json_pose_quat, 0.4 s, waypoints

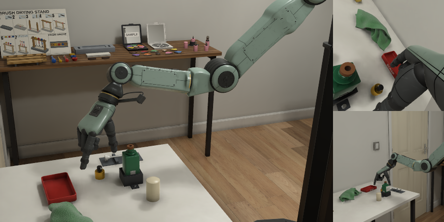R 774 188 76, 0 1 -100, 67 74 0, 81, tips 19 -12 148, 21 124 149, 8 53 93, -13 48 79. Camera 720 1358 685, -12 -92 -37, -99 12 2
{"arm": {"position": [0.774, 0.188, 0.076], "rotation": [0.001, -0.362, -0.932, -0.002], "gripper": 0.081, "thumb": [0.019, -0.012, 0.148], "index": [0.021, 0.124, 0.149], "middle": [0.008, 0.053, 0.093], "ring": [-0.013, 0.048, 0.079]}}

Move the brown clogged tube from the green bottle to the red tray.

{"arm": {"position": [0.769, 0.190, 0.079], "rotation": [-0.009, -0.360, -0.933, 0.004], "gripper": 0.080, "thumb": [0.019, -0.009, 0.148], "index": [0.019, 0.121, 0.149], "middle": [0.008, 0.053, 0.089], "ring": [-0.013, 0.049, 0.079]}}
